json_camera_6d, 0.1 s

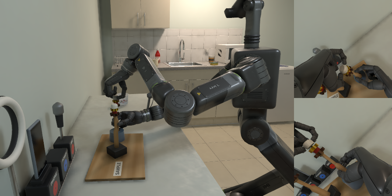R -136 114 943, -47 33 -82, -88 -12 46, 11, tips 16 32 124, 24 58 125, 7 59 125, -10 43 56, -22 42 51. L -139 8 907, 0 96 27, 100 -1 4, 6, tips 5 -32 107, 30 -61 108, 6 -45 70, -10 -41 62, -22 -41 56. Base. Camera 453, -1 -96 -27
{"right": {"position": [-0.136, 0.114, 0.943], "rotation": [-0.054, -0.936, -0.349, -0.882, -0.119, 0.456], "gripper": 0.011, "thumb": [0.016, 0.032, 0.124], "index": [0.024, 0.058, 0.125], "middle": [0.007, 0.059, 0.125], "ring": [-0.010, 0.043, 0.056], "little": [-0.022, 0.042, 0.051]}, "left": {"position": [-0.139, 0.008, 0.907], "rotation": [-0.040, -0.273, 0.961, 0.999, -0.011, 0.038], "gripper": 0.006, "thumb": [0.005, -0.032, 0.107], "index": [0.030, -0.061, 0.108], "middle": [0.006, -0.045, 0.070], "ring": [-0.010, -0.041, 0.062], "little": [-0.022, -0.041, 0.056]}, "base": [0.000, 0.000, 0.000]}

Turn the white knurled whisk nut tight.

{"right": {"position": [-0.136, 0.114, 0.943], "rotation": [-0.054, -0.935, -0.350, -0.882, -0.119, 0.456], "gripper": 0.000, "thumb": [0.018, 0.054, 0.116], "index": [0.022, 0.047, 0.121], "middle": [0.006, 0.048, 0.120], "ring": [-0.010, 0.043, 0.056], "little": [-0.022, 0.042, 0.051]}, "left": {"position": [-0.139, 0.009, 0.907], "rotation": [-0.039, -0.274, 0.961, 0.999, -0.010, 0.038], "gripper": 0.011, "thumb": [0.008, -0.028, 0.107], "index": [0.027, -0.066, 0.108], "middle": [0.006, -0.045, 0.069], "ring": [-0.010, -0.041, 0.062], "little": [-0.022, -0.041, 0.055]}, "base": [0.000, 0.000, 0.000]}
